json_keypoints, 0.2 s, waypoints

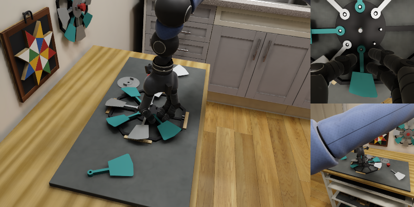R 508 -558 45, -1 0 -100, -99 -10 1, 19, tips 0 -22 177, 15 21 178, -15 20 178. Base. Camera 804 35 609, -34 -72 -61, -92 38 7
{"arm": {"points": [508.5, -558.0, 164.5, 527.3, -556.2, 44.4, 488.1, -560.3, 44.6], "thumb": [0.0, -21.7, 177.0], "index": [15.2, 21.0, 178.0], "middle": [-15.2, 19.6, 178.1]}, "base": [0.0, 0.0, 0.000]}

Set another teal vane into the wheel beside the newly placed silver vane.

{"arm": {"points": [507.8, -558.0, 169.4, 527.1, -556.3, 49.3, 487.5, -560.2, 49.5], "thumb": [0.0, -22.0, 176.9], "index": [15.2, 22.3, 178.5], "middle": [-15.2, 20.5, 178.1]}, "base": [-0.1, -0.1, -0.001]}
